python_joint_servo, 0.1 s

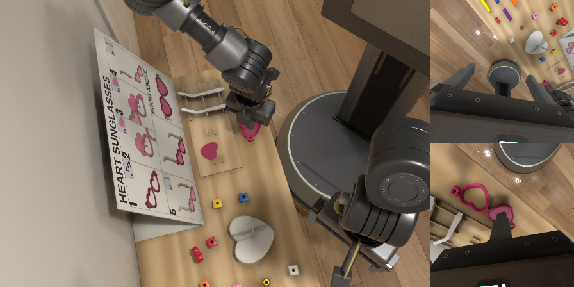R joints 100 21 -126 129 -59 -12 -3, 382 -180 801, 0 0 -100, -25 97 0, 0. L joints 119 18 -106 91 -84 27 160, 545 158 1049, 0 0 -100, 0 -100 0, 110. Torso joints 680. Base. Camera 744 122 1762, -25 -32 -91, -66 75 -8
right.servo_j([1.744, 0.365, -2.192, 2.248, -1.029, -0.208, -0.049])
right.gripper.move(0.000)
left.servo_j([2.071, 0.318, -1.843, 1.586, -1.461, 0.472, 2.800])
left.gripper.move(0.110)
torso.move(0.680)
base.move(0.000, 0.000, 0.000)

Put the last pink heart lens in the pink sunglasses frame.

right.servo_j([1.750, 0.366, -2.187, 2.253, -1.033, -0.202, -0.002])
right.gripper.move(0.040)
left.servo_j([2.071, 0.318, -1.842, 1.587, -1.460, 0.472, 2.801])
base.move(0.000, 0.000, -0.001)
